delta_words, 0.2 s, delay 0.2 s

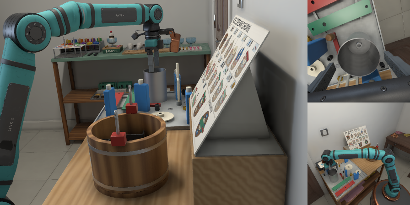R -20 319 1458, 0 100 -1, 20 1 98, 110. Camera 1284, -2 32 95, 100 7 0

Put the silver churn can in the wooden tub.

R down 32 near 1
